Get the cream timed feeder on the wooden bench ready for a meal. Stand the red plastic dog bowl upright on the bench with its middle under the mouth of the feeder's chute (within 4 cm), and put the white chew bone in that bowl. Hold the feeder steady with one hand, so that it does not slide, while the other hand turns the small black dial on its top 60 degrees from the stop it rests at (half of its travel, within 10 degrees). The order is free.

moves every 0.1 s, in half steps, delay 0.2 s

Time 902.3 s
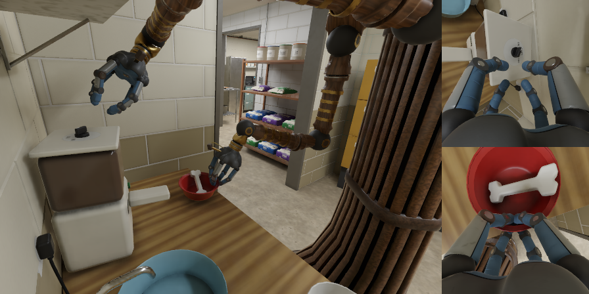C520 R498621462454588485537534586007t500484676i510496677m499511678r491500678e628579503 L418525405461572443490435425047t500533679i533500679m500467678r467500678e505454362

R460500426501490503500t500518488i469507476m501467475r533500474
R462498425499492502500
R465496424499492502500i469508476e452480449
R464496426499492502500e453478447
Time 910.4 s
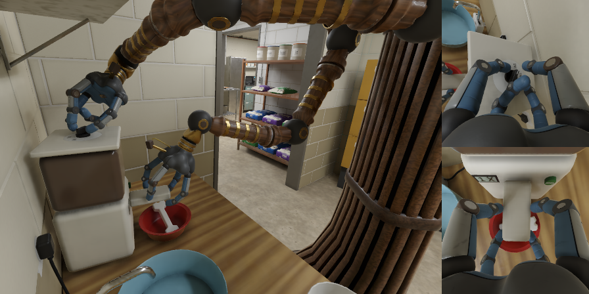C520 R452600404452584475524540588077t500452679i554502679m500549678r453500678e582557461 L410537386482565426484424437000t500533679i527500679m500522638r472500678e503465375

hold
hold
Li494500500r506500500
Ri482495495m501486495r512501496
Li494500500r506500500
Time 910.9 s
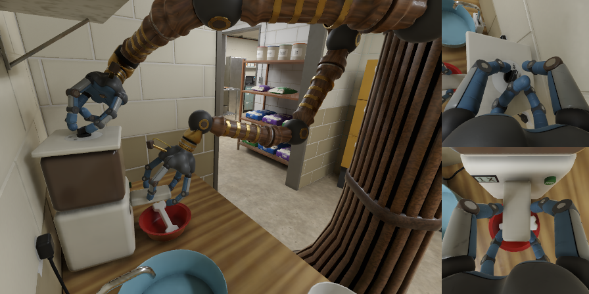C520 R452600404452584476525540588077t500452679i554502679m500549679r453500678e582557461 L410537386482565426485424437000t500533679i527500679m500522638r472500678e503465375

Li494500500r506500500
Li494500500r506500500
Ri482494496m502485496 Li494500500r506500500
Li494500500r506500500
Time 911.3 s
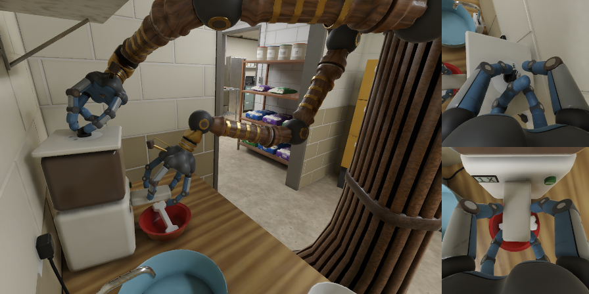C520 R452600404452584476525540588077t500452678i554502679m500549678r453501678e582557461 L410537386482565426485424437000t500533679i521500679m500522638r479500679e503465375

Li493500499r506500499
Li492500498r508500498
Li491500497r509500497
Li490500496r509500497
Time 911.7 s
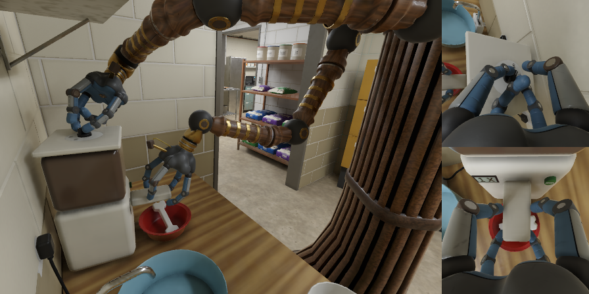C520 R452600404452584476525540588077t500452678i554502679m501549679r453501678e582557461 L410537386482565426485424437000t500533679i515500680m500522638r486500679e503465375

Lr510501495
R496496498 Lr513501493
Ri482493496r511500497 L502500501500504500500r514501492
L503500499500510500500
L504498500499518502500
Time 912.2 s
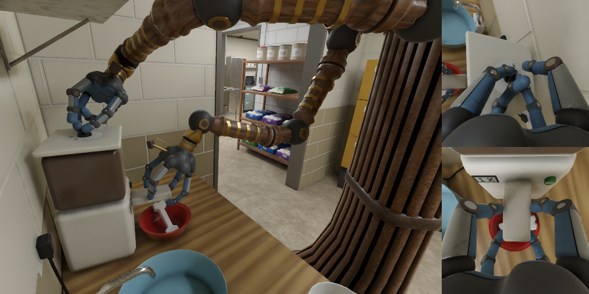C520 R452600404452584476525540588077t500452678i554502679m501549679r453501678e582557461 L410537386482565426485424437000t500533679i514500681m500522638r489500679e503465376

L505498498499524502500
L507498499500528500500
L507500499500530500500
L505500498500530500500
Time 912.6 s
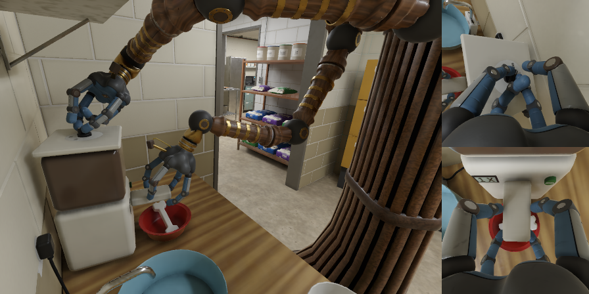C520 R452600404452584476525540588077t500452678i554502679m501549679r453501678e582557461 L410537386472564428477423440000t500533679i514500681m500522638r489500679e504462368

L505498498500530500500e510480456
Ri482492495m502486495r510501497 L505498498500532500500
L507498499501532498500
L508498497503530499500
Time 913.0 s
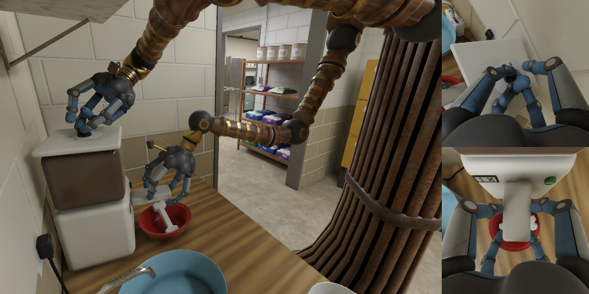C520 R452600404452584476525540588077t500452678i554502679m501549679r453501678e582557461 L411537386457564436464423447000t500533679i514500681m500522638r489501679e506457357

L508500497502530501500
L507498499500530500500
L506498496500530500500e517484459
L508498497500530500500
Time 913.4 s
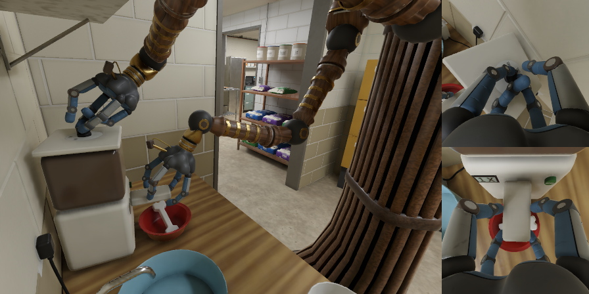C520 R452600404452584476525540588077t500452678i554502679m501549678r453501678e582557461 L411537387443564448453423457000t500533679i513500680m500522638r488502680e510453345

L508498497500530500500
L506498496500532500500
Ri482491495 L508498497500532500500
L508498497503526499500
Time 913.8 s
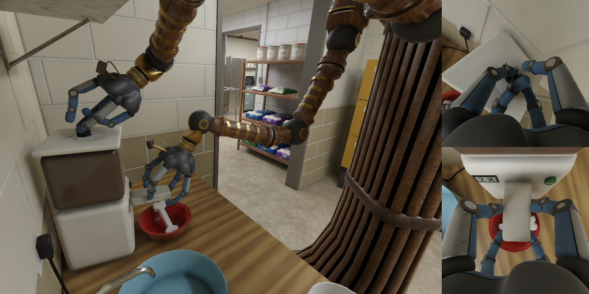C520 R452600404452584476526540588077t500452678i554502678m501549678r453501678e582558461 L411537386433564462444423469000t500533679i513500680m500522638r487502680e514449336

L508498497503520499500i492500496
L507498499500514500500r516497491
R501494498 Li493499497
hold
